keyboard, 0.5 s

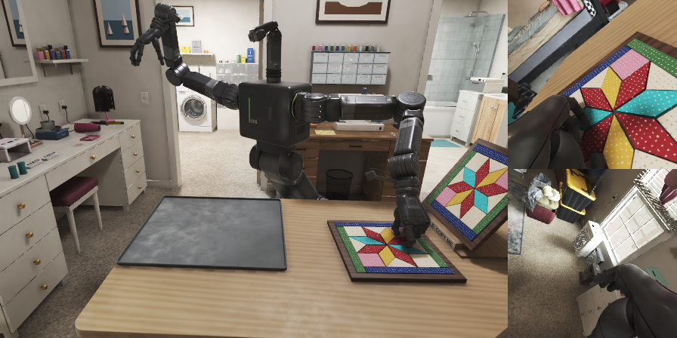R -434 40 1369, 0 100 0, -67 0 -74, 96, tips 15 -12 123, 21 106 124, 4 106 125, -13 107 122, -28 104 102. L 428 504 762, -3 100 0, 1 0 100, 25, tips 17 -19 106, 17 -73 107, 6 -44 64, -10 -41 58, -22 -41 52. Base. Camera 514, 0 35 94, 100 -1 0

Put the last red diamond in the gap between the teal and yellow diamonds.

L> d1 r10 w1 z6 thumb -1 5 2 index -1 -6 3 middle 0 1 3 ring 0 0 2 little 0 1 1
